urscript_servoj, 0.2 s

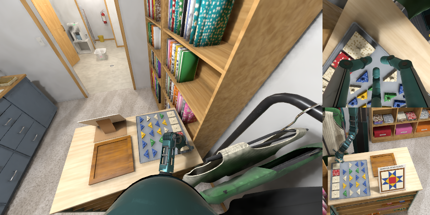R joints 10 7 96 -37 -76 -125, 454 -138 910, 4 -8 -100, -43 90 -9, 24, tips 0 -20 152, 18 10 152, -18 10 152. Torso joints 811. Base. Camera 111 -1 1707, 69 -1 -72, -2 -100 0
servoj([0.1659, 0.1225, 1.6675, -0.6394, -1.3255, -2.1751])
rq_move(213)
set_thumb([0.000, -0.020, 0.152])
set_index([0.018, 0.010, 0.152])
set_middle([-0.018, 0.010, 0.152])
set_torso([0.811])
set_base([0.000, 0.000, 0.0000])

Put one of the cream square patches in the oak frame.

servoj([0.2354, 0.2427, 1.4402, -0.6926, -1.2569, -2.0653])
set_index([0.018, 0.011, 0.152])
set_middle([-0.018, 0.011, 0.152])
set_base([0.000, 0.000, 0.0003])
